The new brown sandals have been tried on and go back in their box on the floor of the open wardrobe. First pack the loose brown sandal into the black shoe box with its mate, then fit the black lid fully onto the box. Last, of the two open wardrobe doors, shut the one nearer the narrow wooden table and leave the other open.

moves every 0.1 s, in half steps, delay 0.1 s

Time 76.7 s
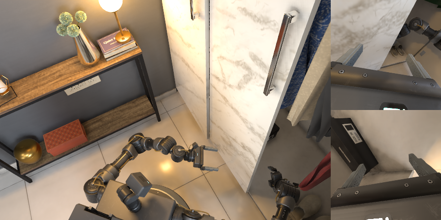C556 R607921397494581558512559420110e580863303 L528864404596525490493489401110e413876442

hold
hold
hold
hold
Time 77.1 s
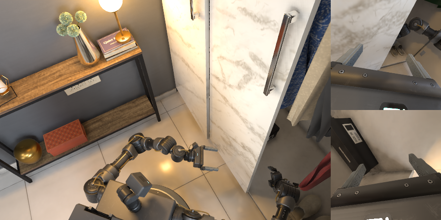C556 R607921397494581558512559420110e580863303 L528864404596525490493489401110e413876442

done
